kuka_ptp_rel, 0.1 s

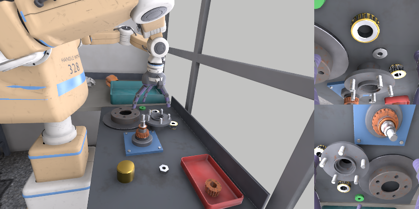R joints 115 8 -107 96 -65 21 1, 383 -63 170, 1 13 -99, -100 0 -1, 126, tips 0 -74 146, 0 74 146. L joints 100 25 -116 72 -57 30 -48, 470 190 88, -7 -35 -94, 98 -19 0, 126, tips 0 74 146, 0 -73 147. Torso joints 487. Base. Camera 237 -662 427, 25 89 -38, 97 -24 8

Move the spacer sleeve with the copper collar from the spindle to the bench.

R: PTP_REL {A1 0.52, A2 -0.03, A3 0.48, A4 2.58, A5 -1.13, A6 -0.40, A7 2.07}
L: PTP_REL {A1 -1.20, A2 -0.24, A3 -0.24, A4 -0.72, A5 0.79, A6 -0.47, A7 -0.39}
